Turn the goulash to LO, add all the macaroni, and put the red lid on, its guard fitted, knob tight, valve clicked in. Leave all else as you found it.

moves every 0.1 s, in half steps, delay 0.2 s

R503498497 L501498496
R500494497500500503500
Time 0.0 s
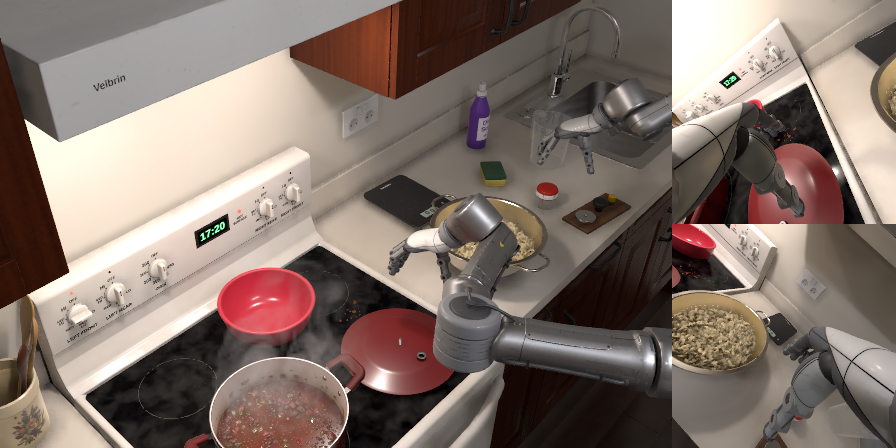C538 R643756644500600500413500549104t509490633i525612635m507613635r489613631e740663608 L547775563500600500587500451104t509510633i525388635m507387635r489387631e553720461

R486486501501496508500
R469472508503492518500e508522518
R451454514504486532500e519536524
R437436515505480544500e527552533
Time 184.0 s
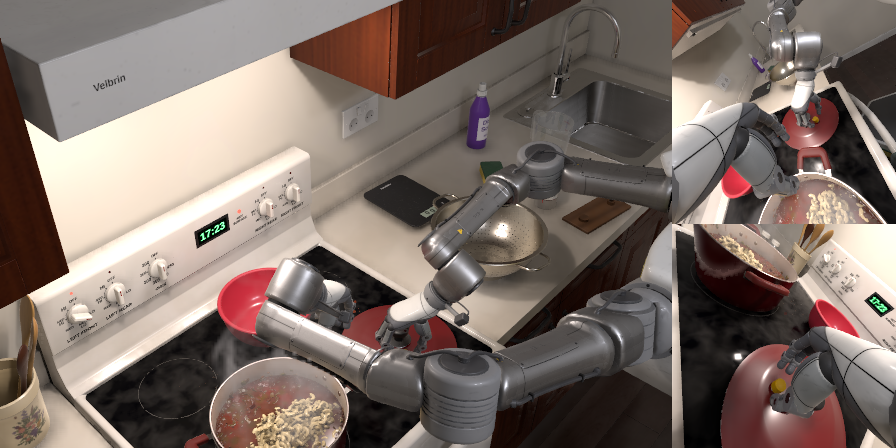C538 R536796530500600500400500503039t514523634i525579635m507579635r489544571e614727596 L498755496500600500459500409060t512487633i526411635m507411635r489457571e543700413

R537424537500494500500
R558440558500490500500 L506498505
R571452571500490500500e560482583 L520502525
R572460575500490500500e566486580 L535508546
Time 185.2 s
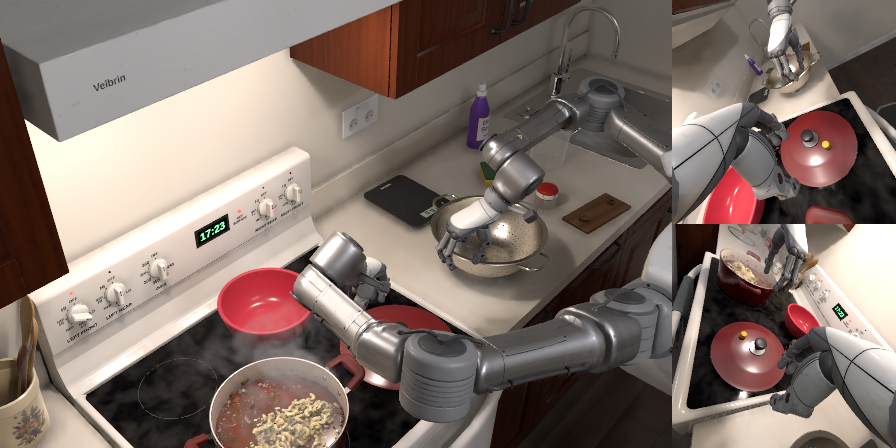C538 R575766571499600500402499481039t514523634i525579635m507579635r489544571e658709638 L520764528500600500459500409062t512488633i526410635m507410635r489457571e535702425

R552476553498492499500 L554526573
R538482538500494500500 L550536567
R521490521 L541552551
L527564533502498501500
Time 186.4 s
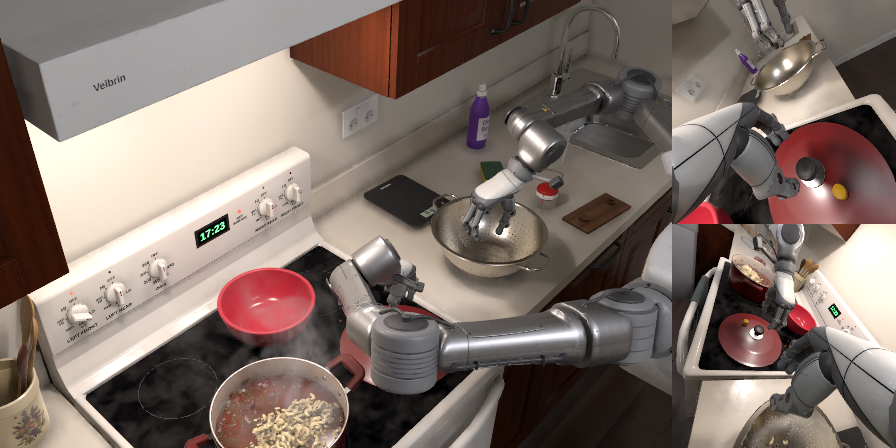C538 R585761582499600500403499476039t514523634i525579635m507579635r489544571e676708644 L534783546500600500460500408062t512488633i526410635m507410635r489457571e526711442

R504500498
R504500498
hold
hold
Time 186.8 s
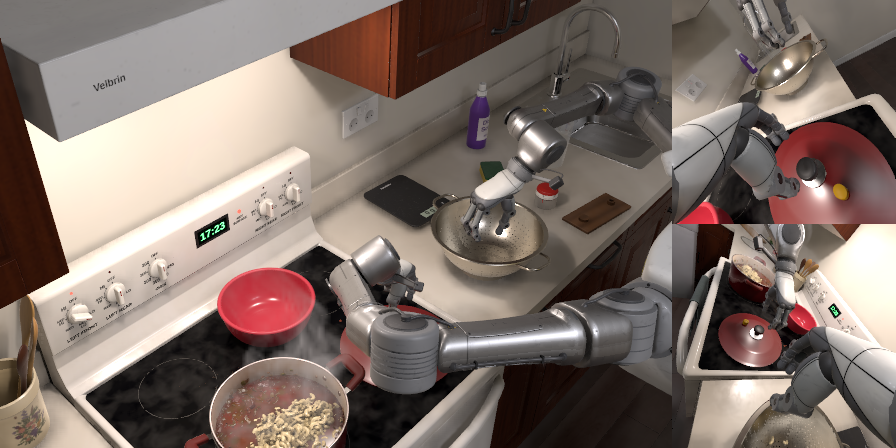C538 R585761582499600500403499476039t514523634i525579635m507579635r489544571e676708644 L533784546500600500460500408062t512488633i526410635m507410635r489457571e526711442

Li499499500m500501500
Lt499505501i497493501m499511497
Lt498513501i495485501m498531480
Lt497518500i493482499m499537460
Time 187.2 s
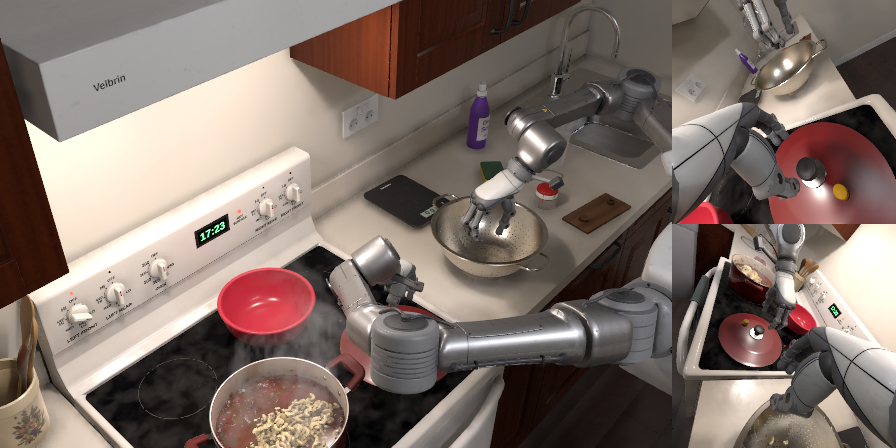C538 R585761582499600500403499476039t514523634i525579635m507579635r489544571e676708644 L533783546500600500460500408064t512491634i524405636m506418633r489457571e526711442

Lt497516499i493486498m501528457
Lm501511471
hold
Lm501501494
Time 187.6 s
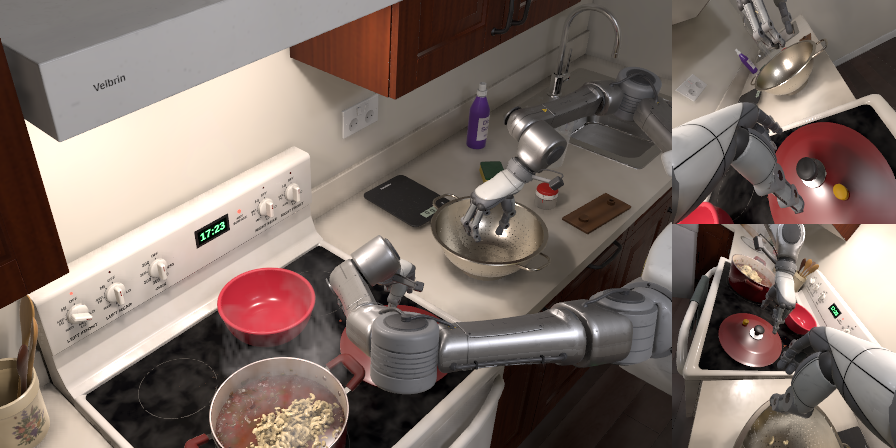C538 R585761582499600500403499476039t514523634i525579635m507579635r489544571e676708644 L533783546500600500460500408072t509509633i516389635m506453586r489457571e526711442

Lm500500495
R515500513500504500500 L511492509499502502500t501495501i500503501
R537500537500514500500 L523478528499506502500t501491501i500507501
R557502560500522500500 L539466547500510500500t502489500i500509500
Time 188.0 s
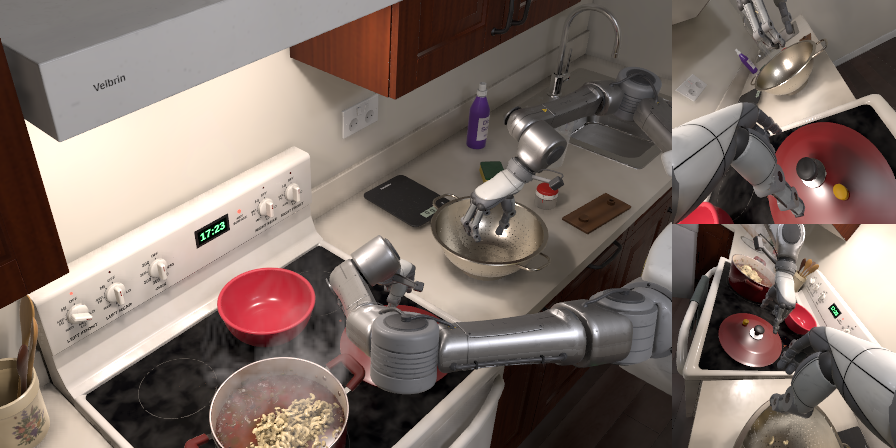C538 R587762584499600500402499479039t514523634i525579635m507579635r489544571e677708644 L534783548499600500459500409068t509507634i516392635m506453580r489457571e526710443

R569502570500526500500 L550458561500514500500t502490500i500510500
R571504571500526500500e593488506 L555454571499516502500t502490498i500509498e490482579
R568502571500526500500 L558458574499516502500t502490495i500510495
R568502571501526498500 L558464574500516503500t502490492i500510492
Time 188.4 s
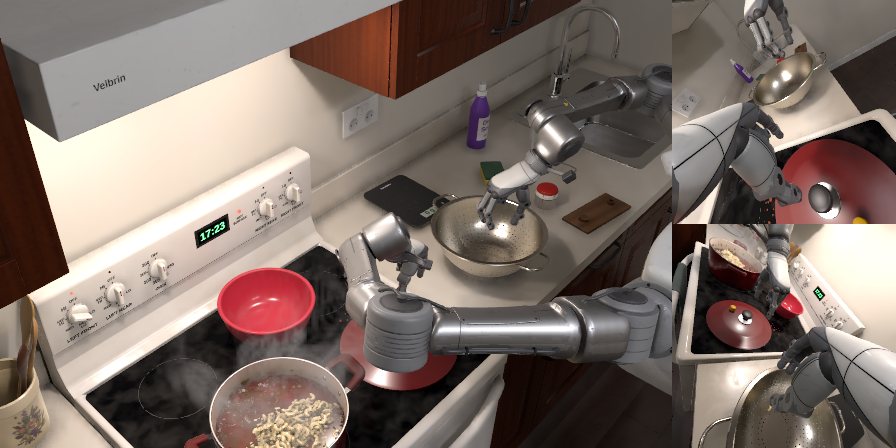C538 R599762597499600500400499496039t514523634i525579635m507579635r489544571e697706647 L543775560499600499450499413050t511495634i516404635m506453580r489457571e524707456

R568502571500528497500 L561472573499516504500t503491490i500509490
R568502571501528498500 L563480578498518506500t502491493i500509493
R568504571500526500500 L565488577498518509500t502490497i501509497
R566504570500526500500 L565494577499518510500i501510499
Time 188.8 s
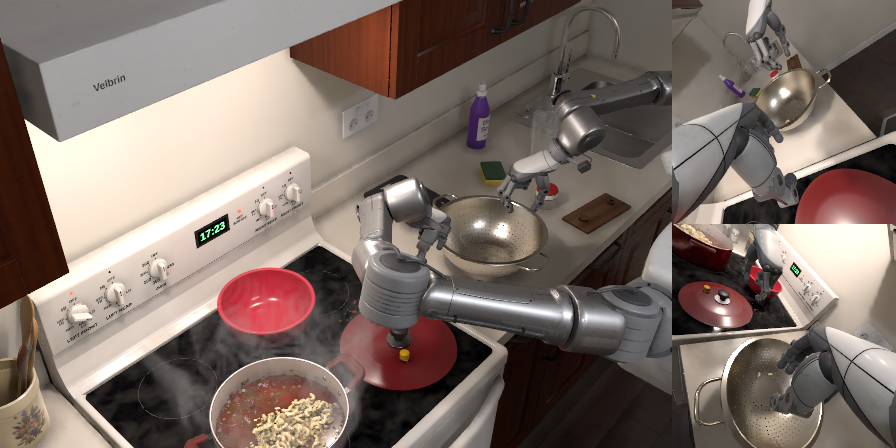C538 R615763615499600500402499519039t514523634i525579635m507579635r489544571e718704644 L558769579495600498438495421028t515480623i516419624m506453580r489457571e524704477

R566502570501528498500 L565498577498518509500i501510500
R568502569501528498500 L565502577498518509500t501497500i501506500
R566502570500526500500e568484466 L565502577499518510500t501497500i501505500
R563502568500526500500e557482467 L564502576498518511500t500496500
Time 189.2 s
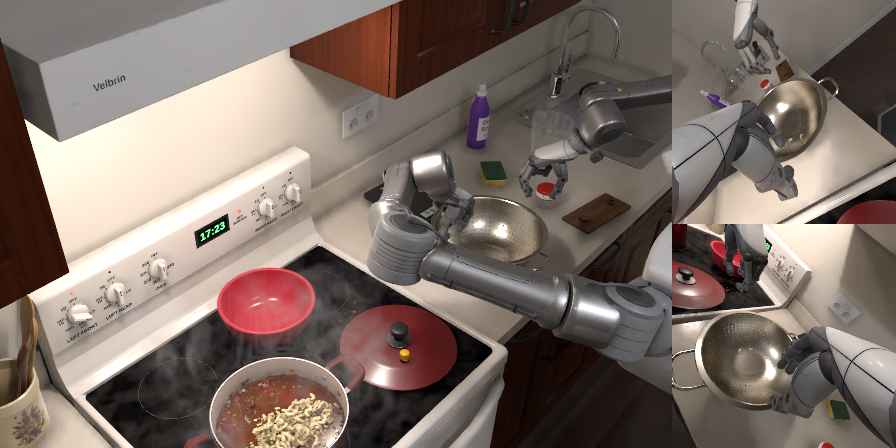C538 R628764629499600500407499536039t514523634i525579635m507579635r489544571e737702638 L570769594489599496430490430017t516474623i518429624m506453580r489457571e530703500

R559502561501524498500 L564502576498518511500t501495500
R549500550501520498500 L561512573499518510500t500497499i500503499
R537500537501516498500 L552530571499518510500t501492498i501508497m500500498r500500498
R523498522501510498500 L536554557501516508500t500498500i499500500m500500501r500500501
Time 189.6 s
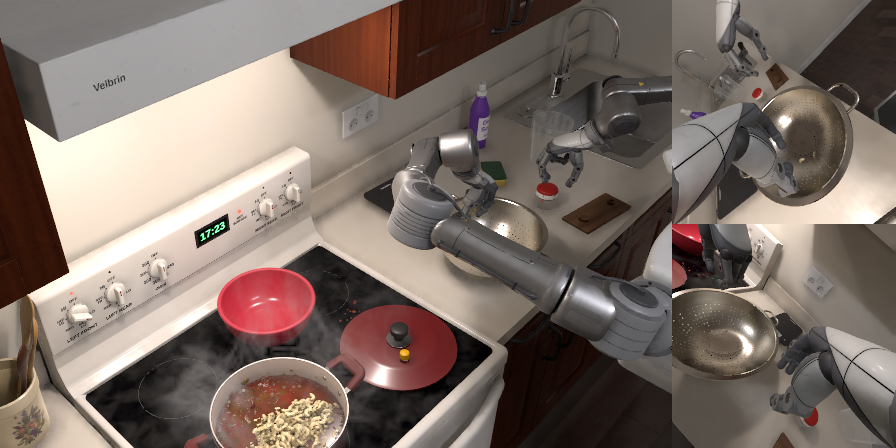C538 R642765644499600500416500554039t514523634i525579635m507579635r489544571e749699631 L585771614480598496421481442010t516469622i519432623m506453580r489457571e541703522

R509498508 L514576539502510507500r500500501
L496588517502506504500i499496501r500500501
L483586501
L480574493
